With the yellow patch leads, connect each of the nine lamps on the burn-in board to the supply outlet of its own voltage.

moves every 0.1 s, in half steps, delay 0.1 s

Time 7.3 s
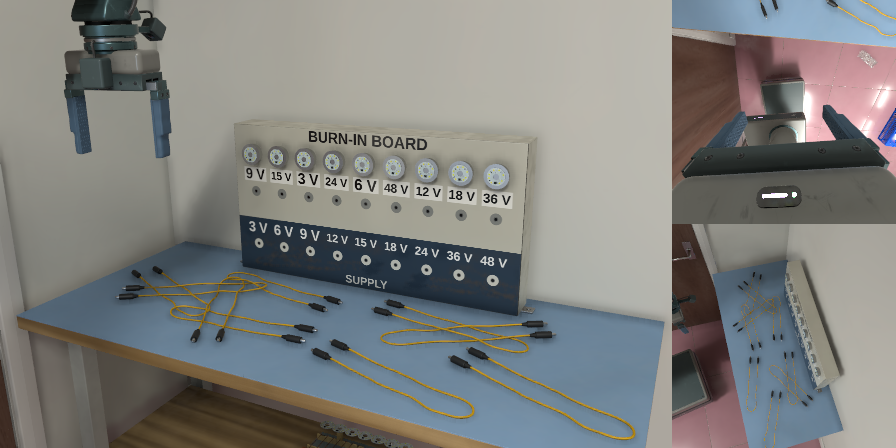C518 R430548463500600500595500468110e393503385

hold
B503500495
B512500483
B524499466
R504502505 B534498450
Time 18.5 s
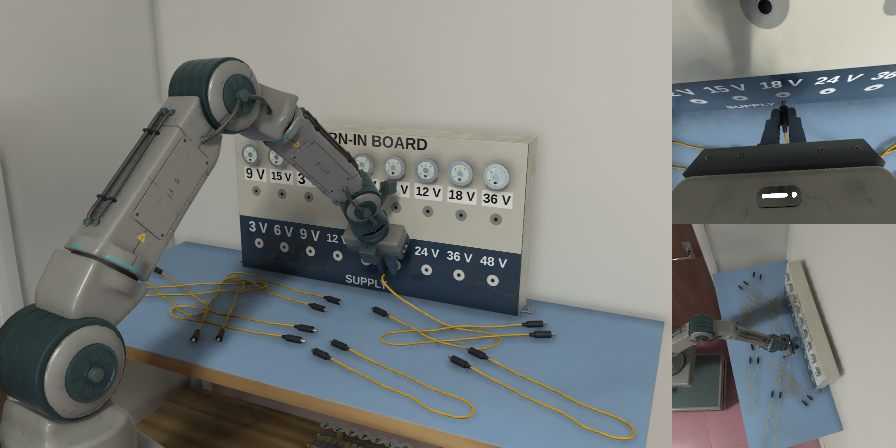C518 R526625560528579555589500454011e460532474

R511500519
R507500513
hold
hold
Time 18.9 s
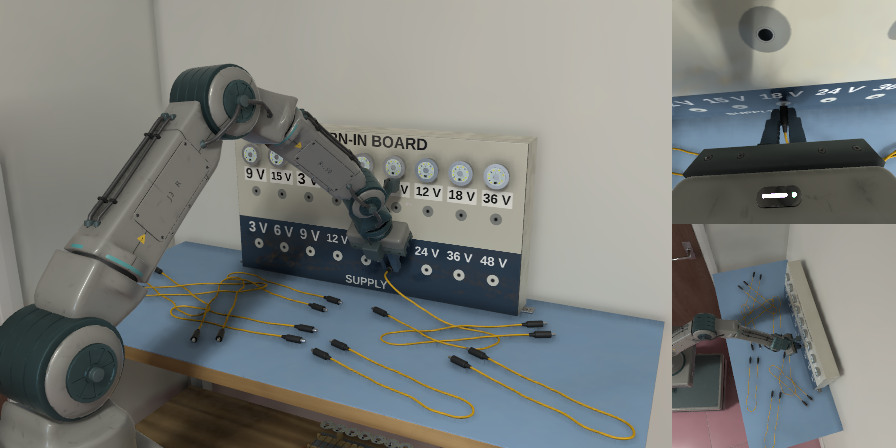C518 R527625563528579554589500454011e459534476

R510500516
R511500522
R511500519
hold
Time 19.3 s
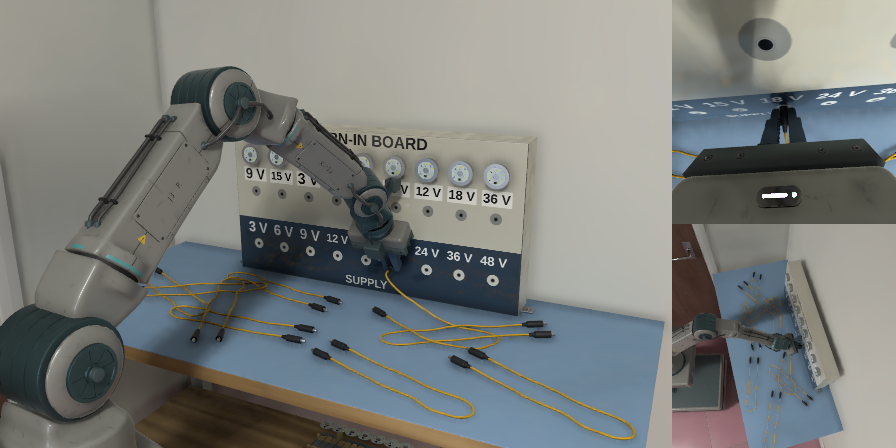C518 R528625564528579554589500454011e459535478

R504500506
R499498497
R497498496
hold
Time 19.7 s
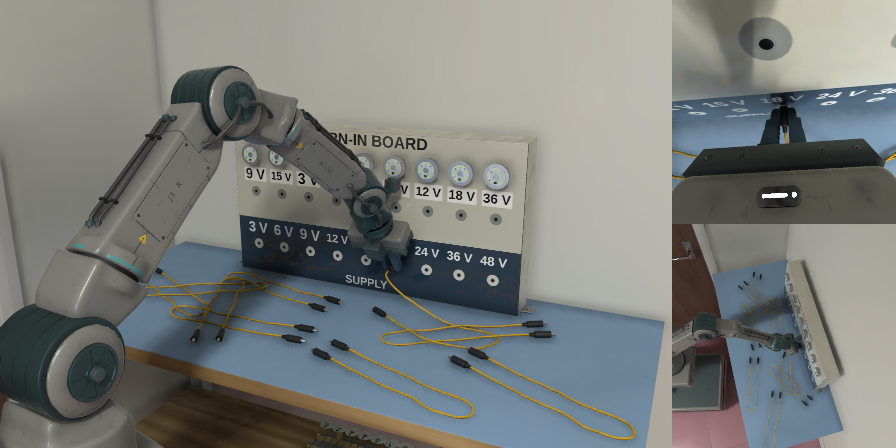C518 R528625564528579555589500454011e460534477

hold
R499498497500500500515
hold
hold
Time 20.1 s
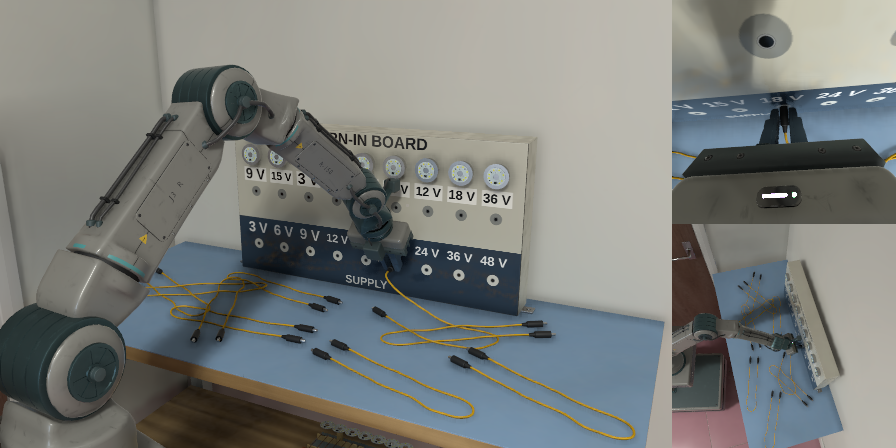C518 R528625564529578555589500454026e460534477

R498500499
R496490491
R488468476
R478460455500490500500e489458456
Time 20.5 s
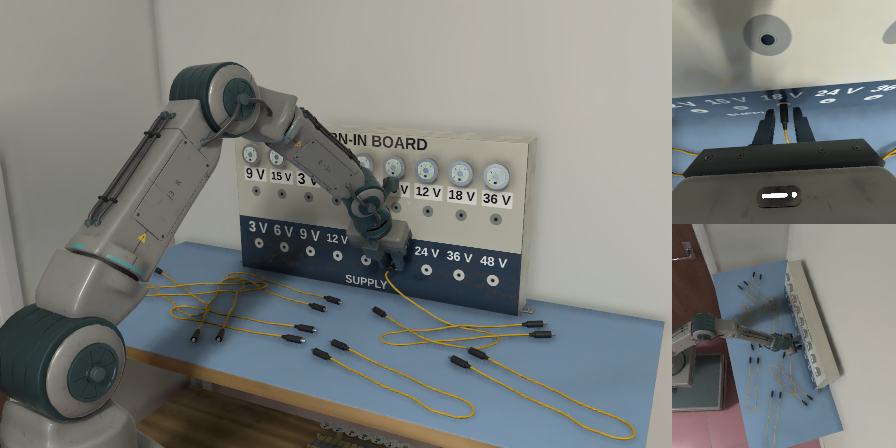C518 R527624562529578555589500454026e459533476

R468470439500474500500
R467486434502462501500
R467500436502456501500
R469508442502454501500
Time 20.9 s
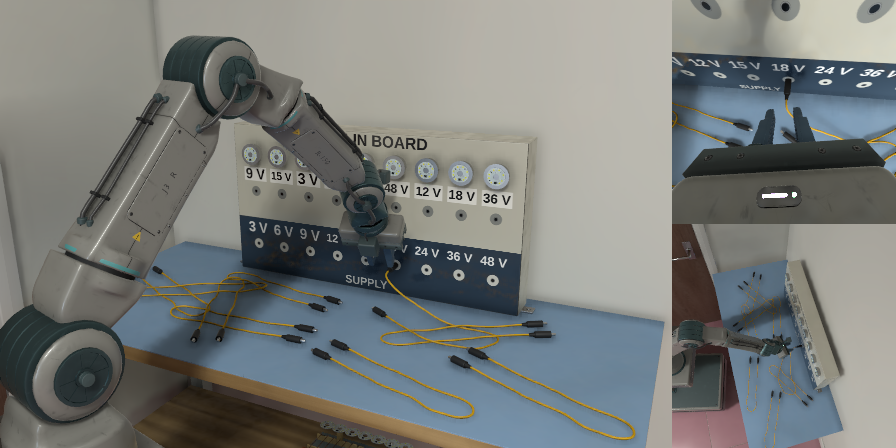C518 R520618549517578560596500473026e462524461

R470510444502454501500
R470508444502454501500
R470508444502452501500e521500464
R469508442502452501500e517500471
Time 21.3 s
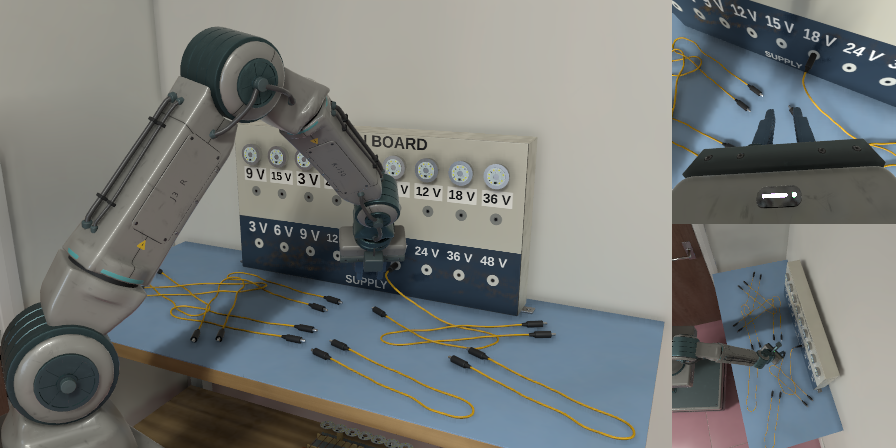C518 R513620537496577563600500507026e470522448

R470506440499454502500e516500472
R470504440499454502500
R470504440502454501500
R471504438502454501500
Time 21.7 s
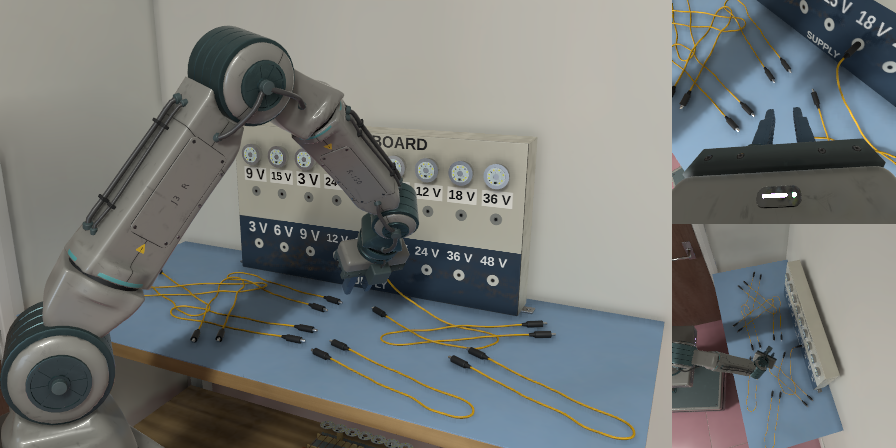C518 R507621524474577558591500541026e473522442

R469506437501454503500
R472514445499460502500
R479526458499468502500
R486528475500480500500
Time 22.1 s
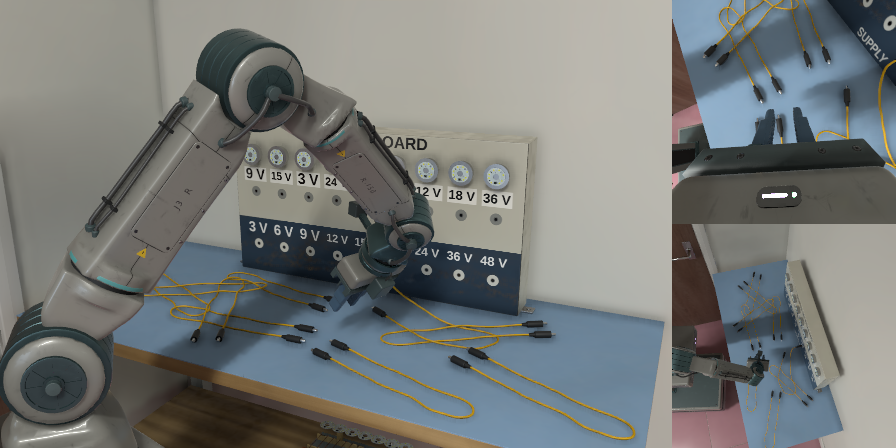C518 R501624511457577548574500567026e476523437

R496520491500492500500
R499510497
hold
hold
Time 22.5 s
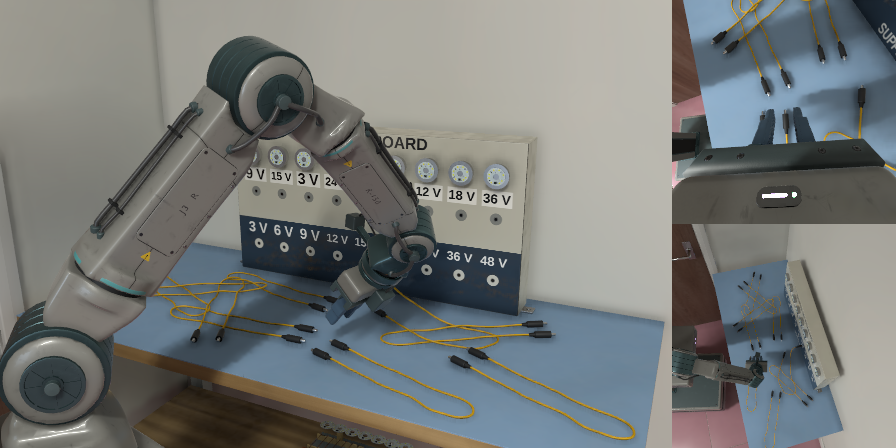C518 R499628509454576545569500572026e479525437

hold
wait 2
R500516500
R500534500
R500548500
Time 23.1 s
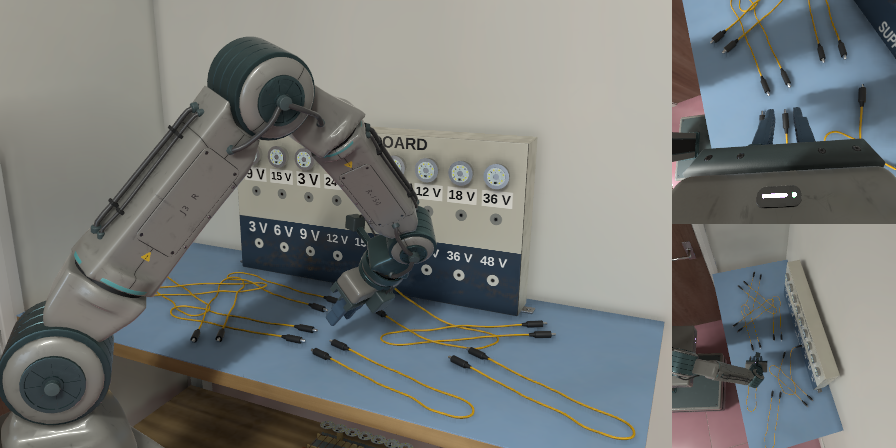C518 R499629509454577545570500572026e480526437

R501548498500502500500
R501540498
R500528500
hold
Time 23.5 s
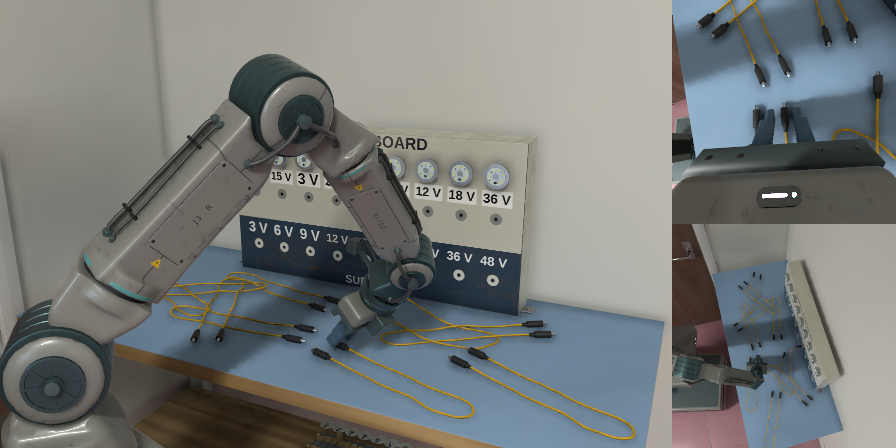C518 R500639509454576545570500571026e485531439

hold
R498500499500500500474
hold
hold
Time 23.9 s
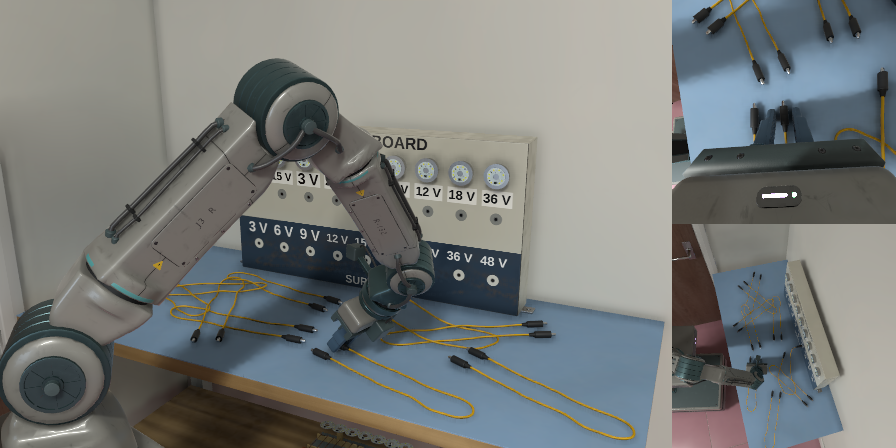C518 R500640509454576545570500571011e486532439

hold
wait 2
R505474503500504500500
R510450507500510500500
R521450520500522500500
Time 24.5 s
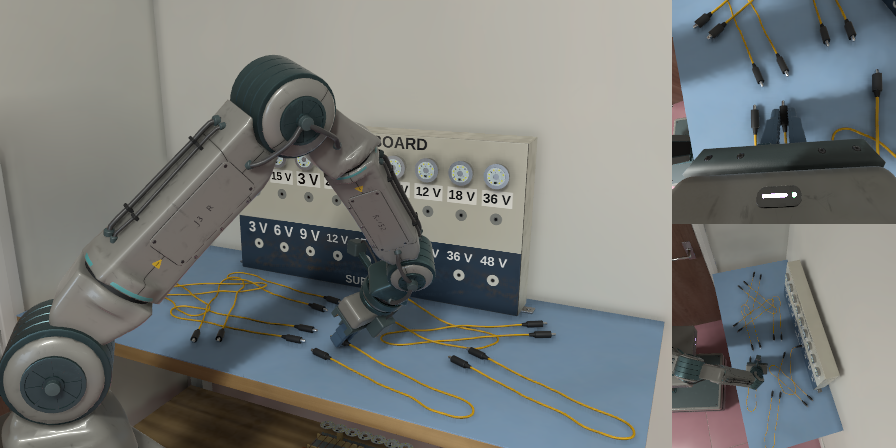C518 R500637509455576546572500570011e485530438

R533464532500536500500
R541472539500544500500
R543474542500546500500e479486510
R546474546500544500500e478488516
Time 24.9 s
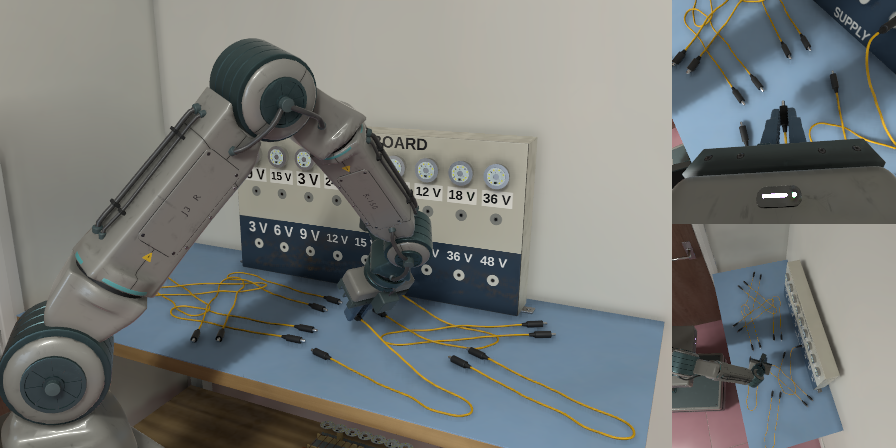C518 R508629516469577557588500547011e480526438

R545470548500544500500
R549466550501544498500
R548464551501544498500
R548470551500546500500
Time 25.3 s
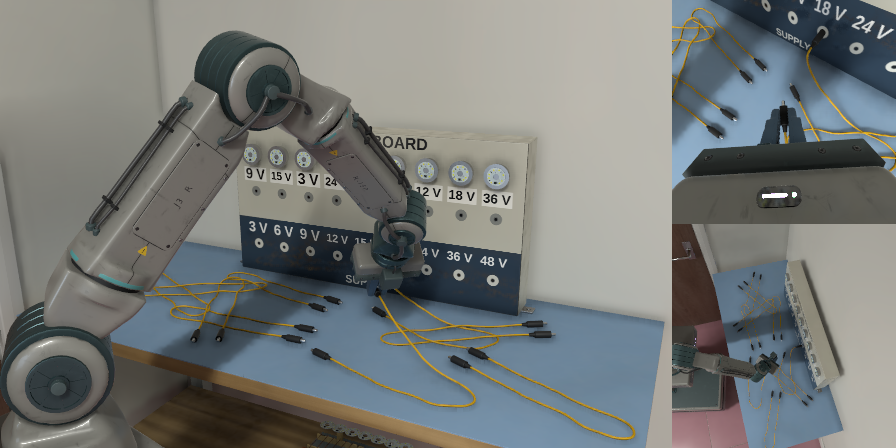C518 R518622527489576564599500516011e475523441

R547476549500546500500
R546490542499544497500
R542506537499544497500
R539522533500544500500
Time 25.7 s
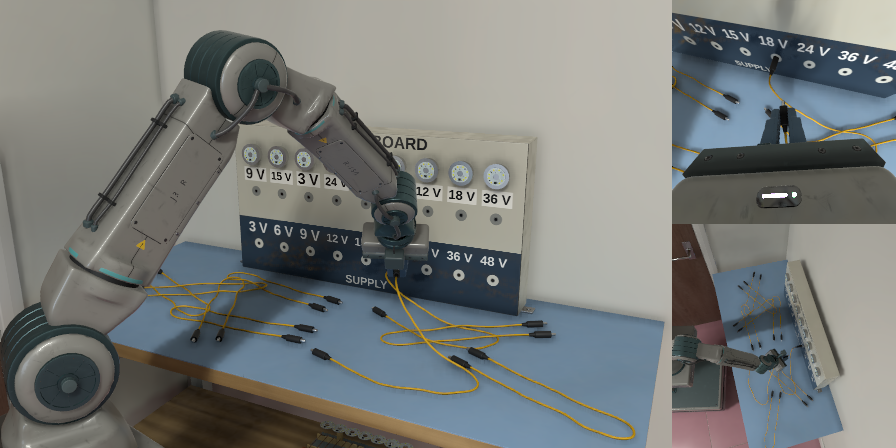C518 R528618537512577563598500482011e471523448

R536534532500542500500
R534532535501532498500
R528524537499520497500
R519514525498510499500
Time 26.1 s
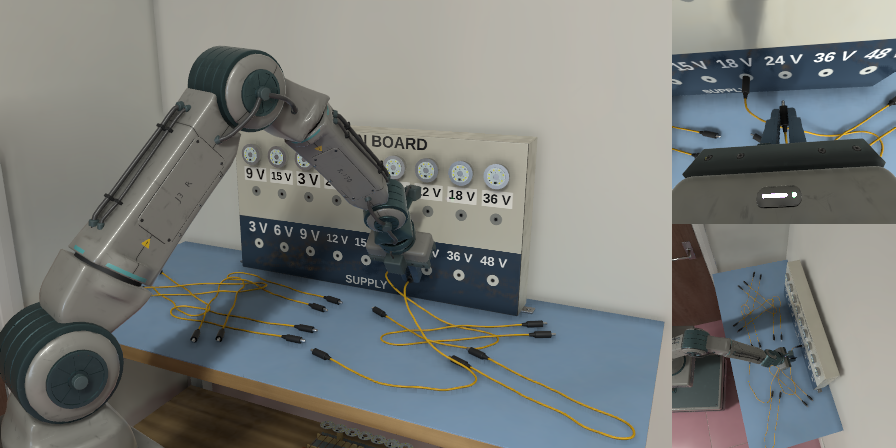C518 R536624545528576558590500456011e469527459

R509506513500504500500
R504500505
hold
hold
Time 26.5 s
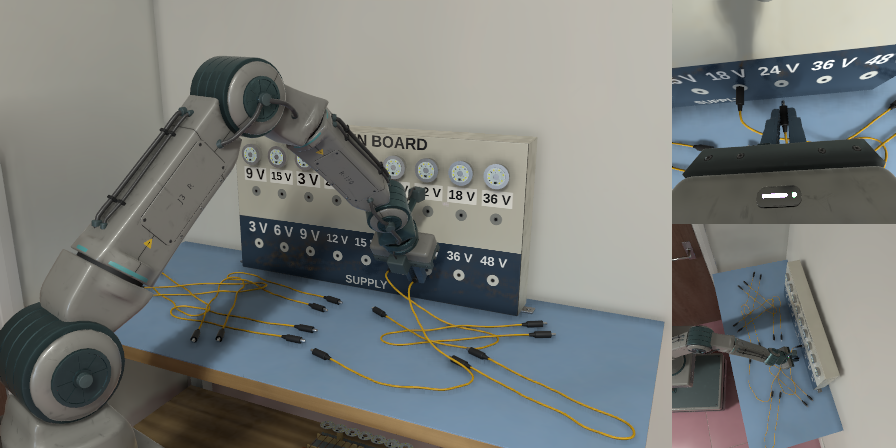C518 R538625548530576557588500453011e469530464

hold
hold
R507500513
R514500525
R513500527
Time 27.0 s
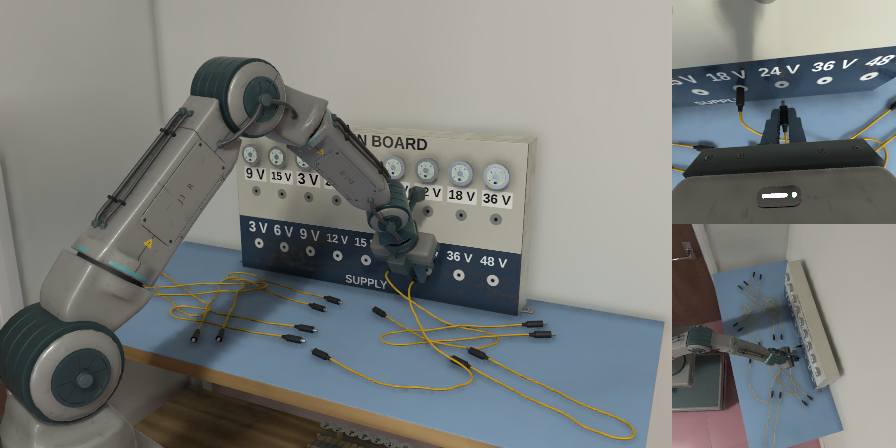C518 R539625549530576557588500453011e469531465

R509500522
R511498519501500498500
R511500519
R506498514
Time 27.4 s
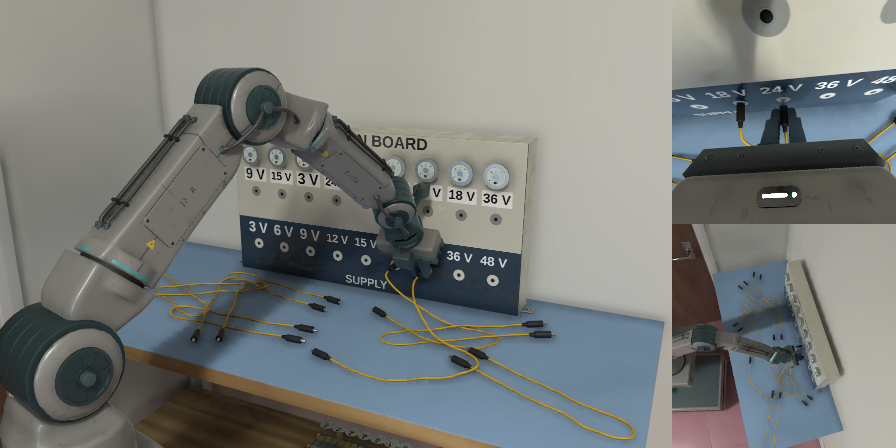C518 R541625554530576557588500453011e469534470

hold
hold
R508500515
R512500524
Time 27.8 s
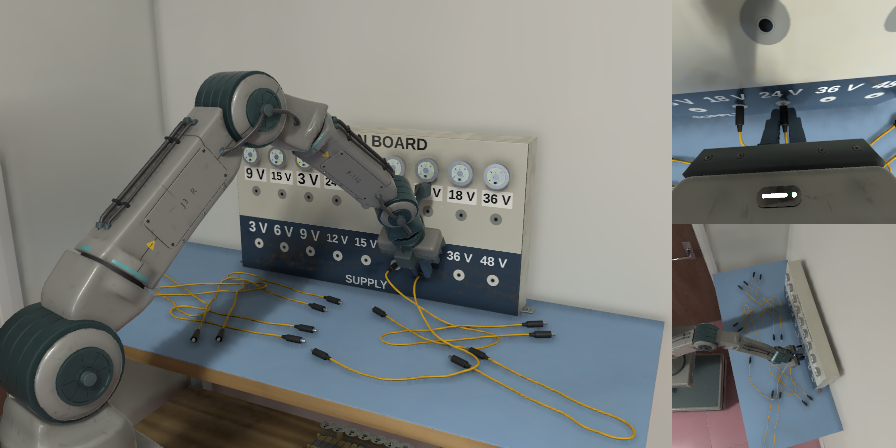C518 R542625555530577557589500453011e469535471

hold
hold
R504500506
R499500497
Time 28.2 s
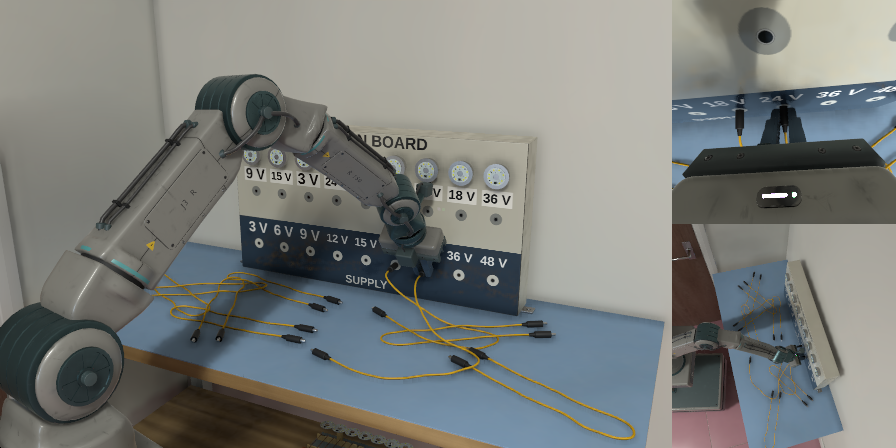C518 R542625556530577556588500453011e469537473

hold
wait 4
R497498496
hold
hold
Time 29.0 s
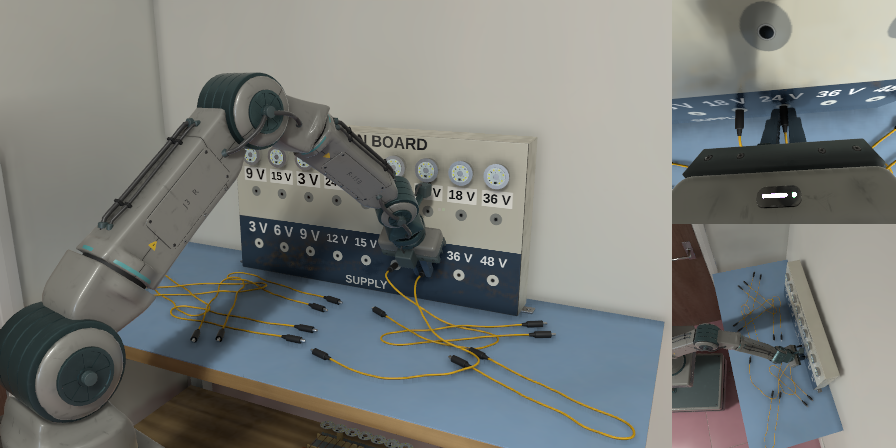C518 R542625556531576557588499453011e469536471

R497498496500500500521
hold
hold
hold
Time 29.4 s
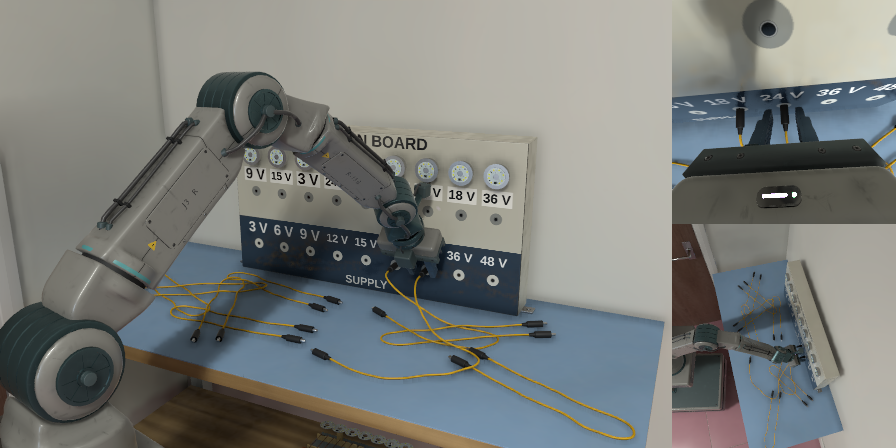C518 R542625555531576557588499453032e469535471

R497490492
R489470477
R499458459499504502500
R527458442499514502500
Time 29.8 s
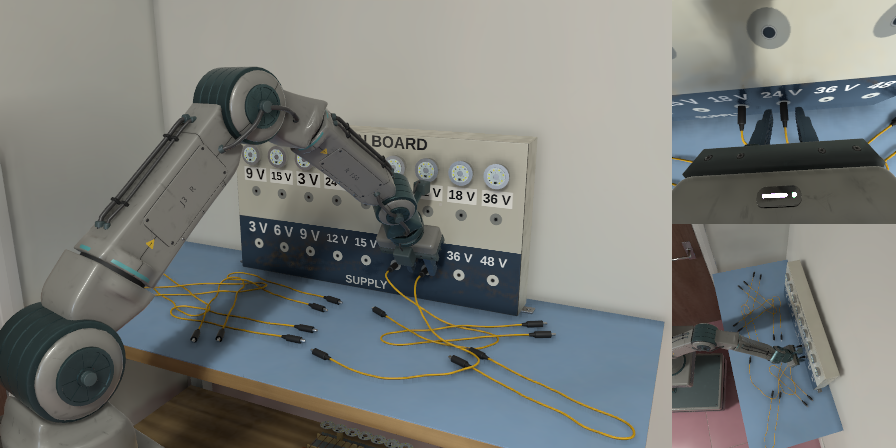C518 R541622553531576557588499453032e468533469

R557468437499524502500
R574480434499528502500
R581490438497530501500e501510512
R584496437497532501500e505518521
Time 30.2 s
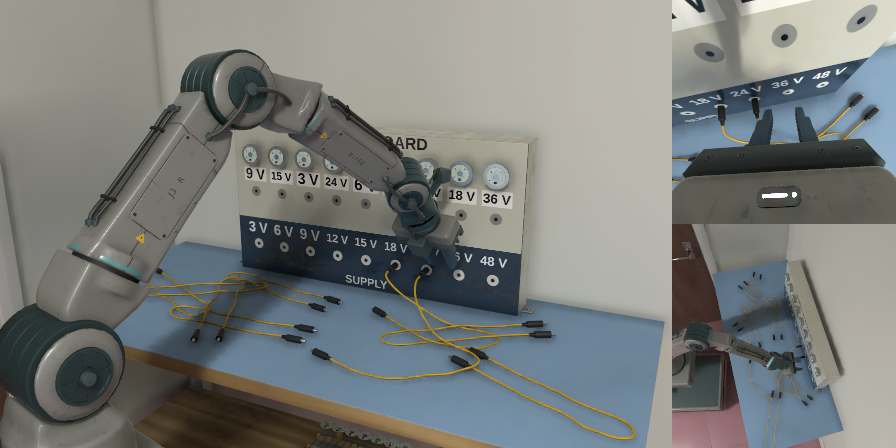C518 R551615540538577552580500440032e466529465

R581502438498532499500e511522519
R583508435500534500500e517526520
R578516439500534500500
R574522448498534499500
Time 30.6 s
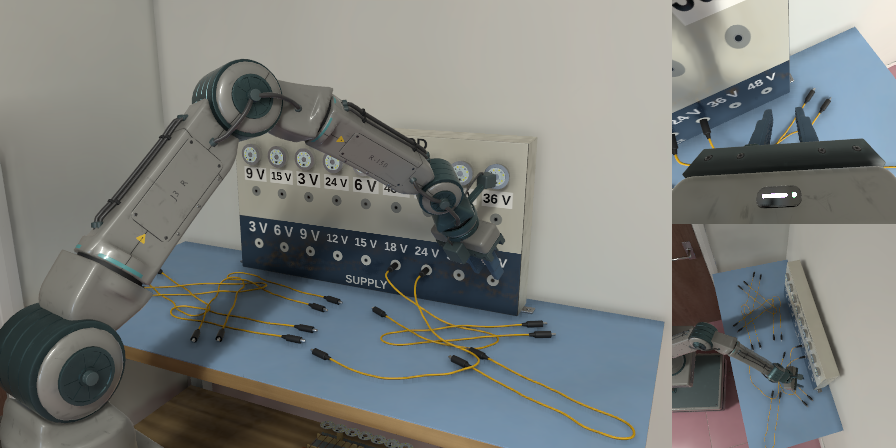C518 R570615526549577540563500422032e468534469

R571526471498534499500
R565526509501532498500
R550530534502524496500
R528534537500514496500
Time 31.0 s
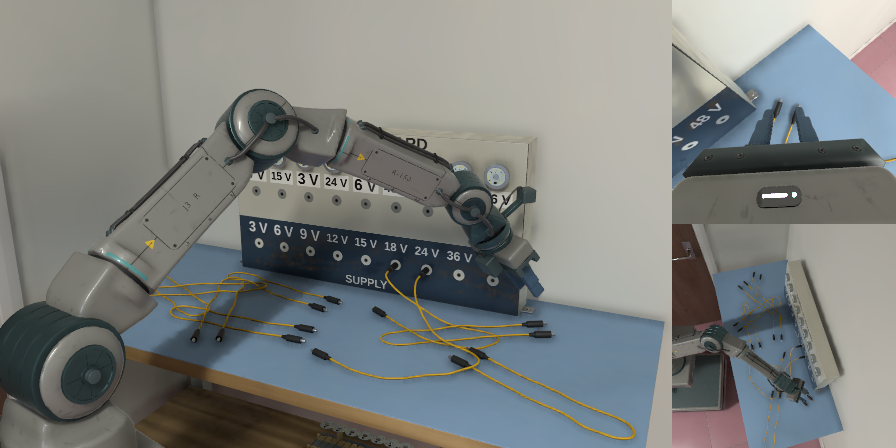C518 R585620520557577527542500409032e473546478

R514530525501508498500
R504520513
R501510503
hold
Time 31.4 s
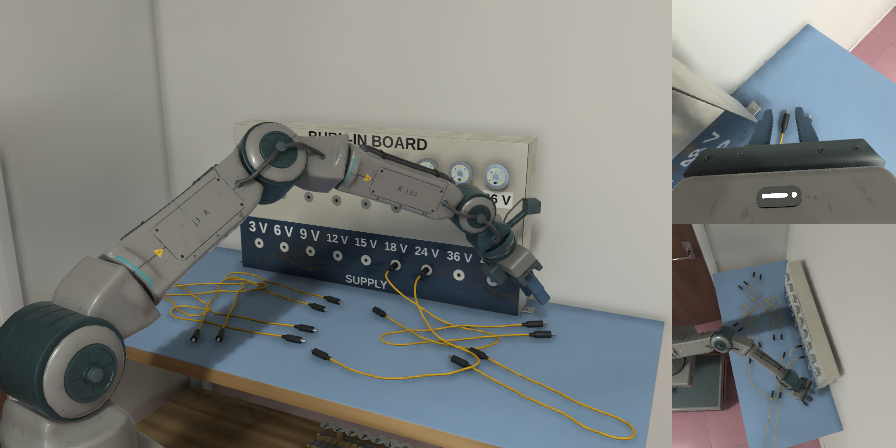C518 R589627526560577523535500406032e475557484

hold
R501500498
hold
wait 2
R500506500500494500503
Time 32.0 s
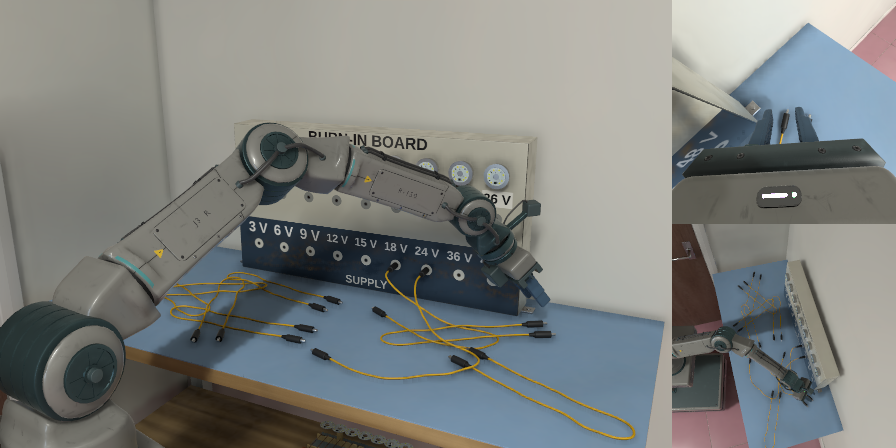C518 R589627526560577523535500406032e475557484

R499512502500486500500
R501522503500484500500
R499530502500486500500
R499538502500488500500
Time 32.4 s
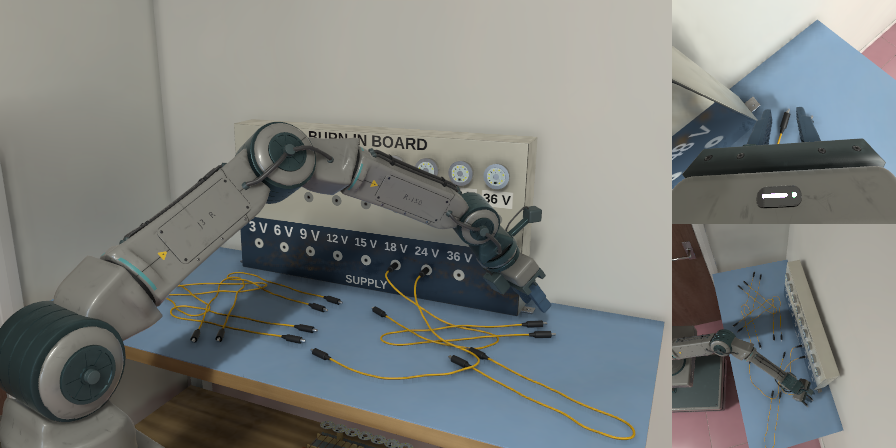C518 R589631526558576528543500410035e478556481

R500538500500492500500
R500534500500496500500
R499526502
R500514500
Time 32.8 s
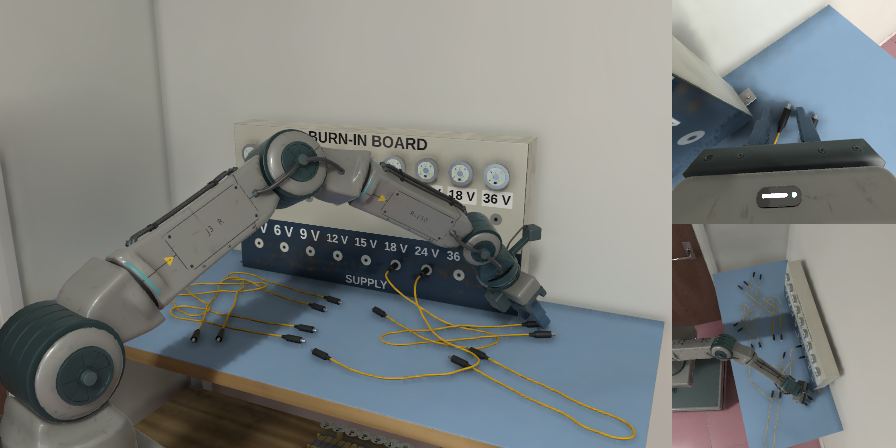C518 R589639526557576531548500412035e482558479

hold
hold
R500500500500500500465
hold
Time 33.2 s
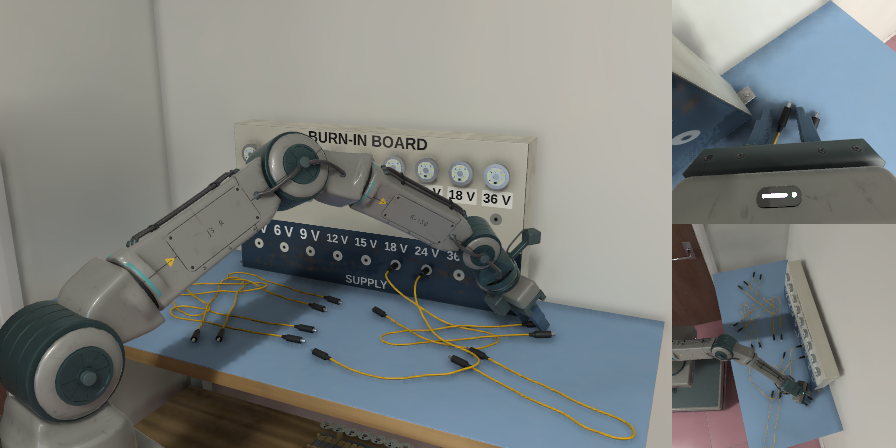C518 R589640527557576531548500412032e482559479

hold
hold
hold
hold
R500502500500500500510
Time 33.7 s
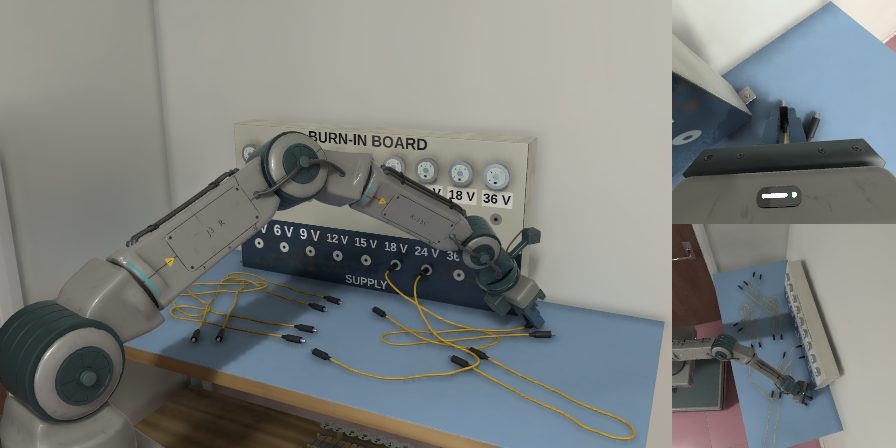C518 R589639527557576531548500412011e482558479

R500502500500500500509
hold
hold
R498500499
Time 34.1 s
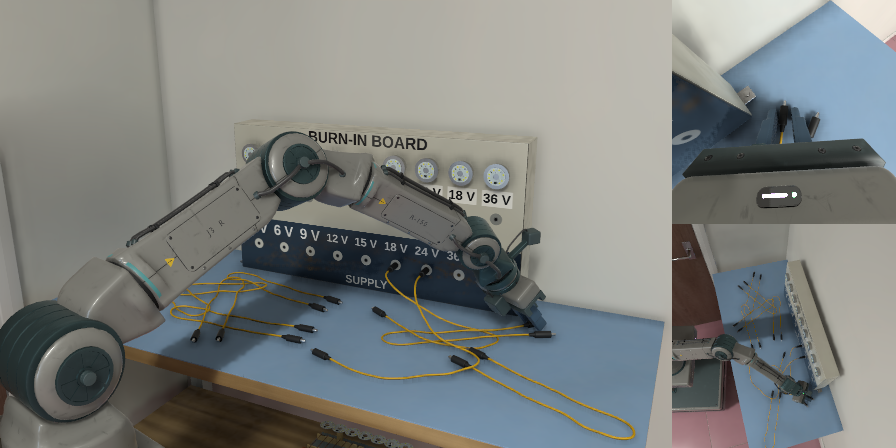C518 R589640527557576531548500412020e482559479

R496500498
R496500495
hold
hold
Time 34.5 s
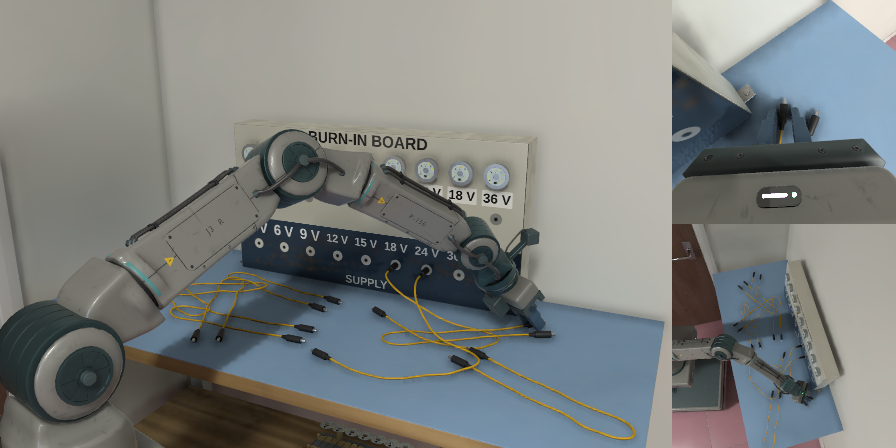C518 R589640526557576531548500412020e482558479

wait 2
R499500502
hold
R501500503
hold
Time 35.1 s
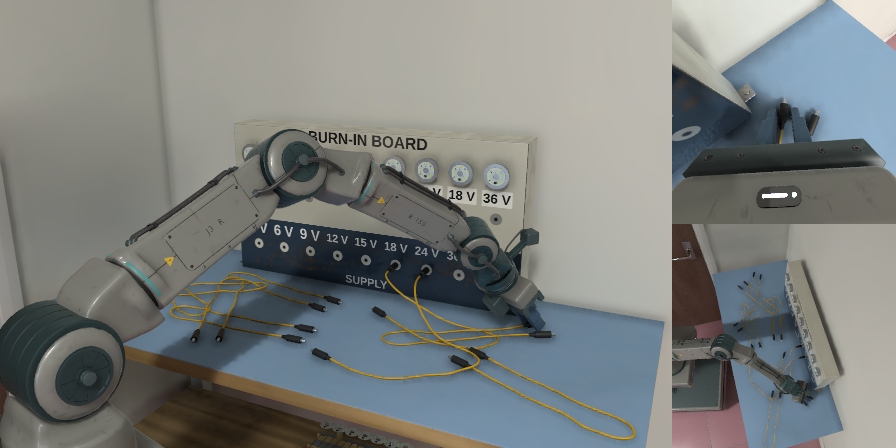C518 R589640526557576531548500412020e482558479

hold
hold
R500500500500500500480
hold
hold
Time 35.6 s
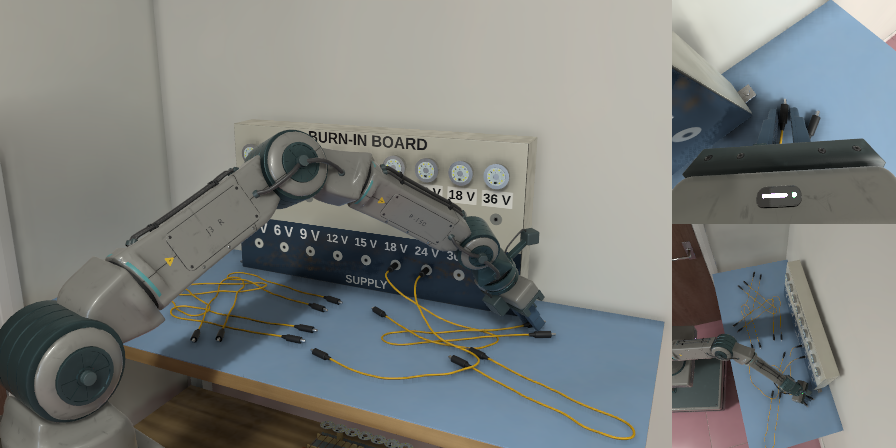C518 R589640526557576531548500412012e482558479

hold
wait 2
R496474494500498500500
R489450483500494500500
R470448458499484502500
